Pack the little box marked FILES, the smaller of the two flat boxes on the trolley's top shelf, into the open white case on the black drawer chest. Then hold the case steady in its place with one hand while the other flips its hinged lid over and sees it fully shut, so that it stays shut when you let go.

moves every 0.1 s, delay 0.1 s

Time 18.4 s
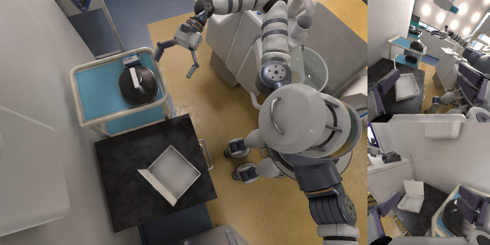C576 R492679344451531419415503552120e585672407 L519679212477524594587462531120e600660160

hold
R496501500499502501500
R490504499498505503493
R482508498496508505500
R475510498494512507488
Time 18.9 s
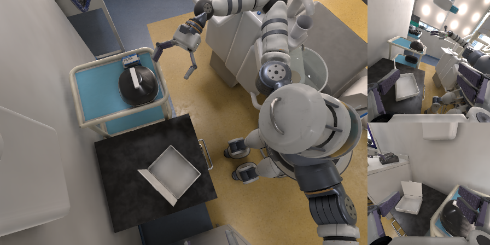C576 R488680344446527421418501557113e584673407 L519679212477524594587462531120e600660160

R469512497493515508500
R467512497493518508494
R465512496494519507500
R464511497496520506493
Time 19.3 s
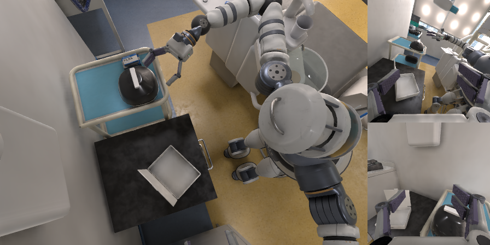C576 R476685342428514432431500573102e580676408 L519679212477524594587462531120e600660160

R463509498497520505500
R465508498498521503493
R467506502499521501500
R469506506501521498492
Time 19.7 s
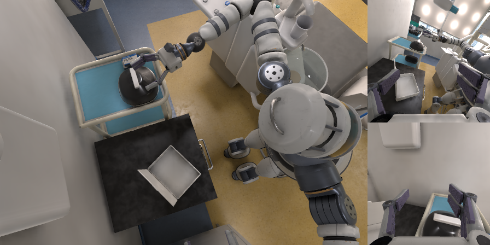C576 R462688341412508452452499588088e567671406 L519679212477524594587462531120e600660160

R473504513503519494500
R478504517505517489494
R483502521507514486500e486497496
R487501523508511484495e489502497
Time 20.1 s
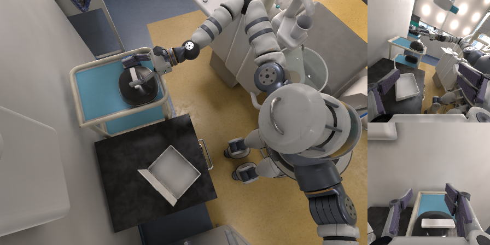C576 R453689347406521474473498596075e559669404 L519679212477524594587462531120e600660160

R489500525508507482500e491504498
R491501525507504481495e490507498
R493502524506502481500e487511497
R494503523506500481496e482516496
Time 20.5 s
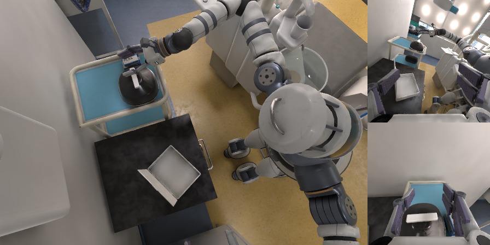C576 R449689357412545484479494598065e555671404 L519679212477524594587462531120e600660160

R495504524505499481500e479517494
R496504524505497481497
R499507524504497481500
R502507523504496481500
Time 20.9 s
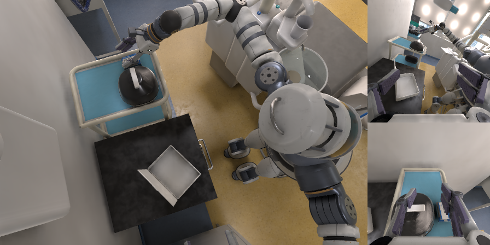C576 R448691366427566484474494596057e547677401 L519679212477524594587462531120e600660160

R505509522504496480500e475505488
R509509520504496480500e478500488
R509513520504496481500e481497489
R508521520504496481500e483497489
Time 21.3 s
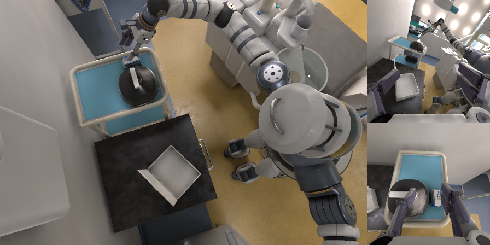C576 R451694374447583483466498594057e539678397 L519679212477524594587462531120e600660160

R500531519504496485500e486497491
R490539517503498490500e489499492
R486539514502500495500
R486531509
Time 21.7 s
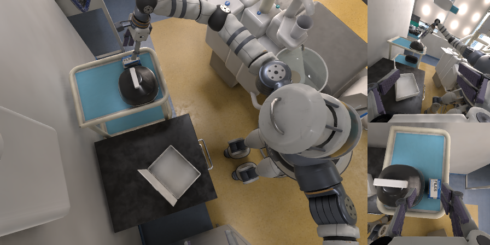C576 R448707380461591483462501592057e534678393 L519679212477524594587462531120e600660160

R491518506
R495509503
hold
hold
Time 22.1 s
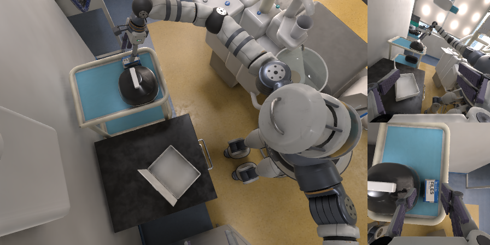C576 R446712381461591484463501593057e533679392 L519679212477524594587462531120e600660160

hold
R496509502
R493518503500501500500
R492527503500502500500
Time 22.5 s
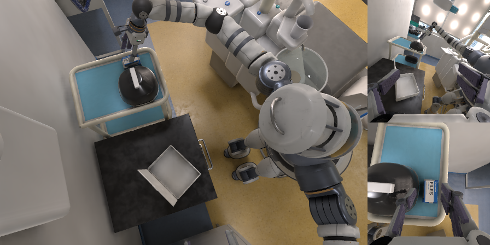C576 R445715381461591484463500593057e533680392 L519679212477524594587462531120e600660160

R494528503
R497524501
R498518500
R500511500
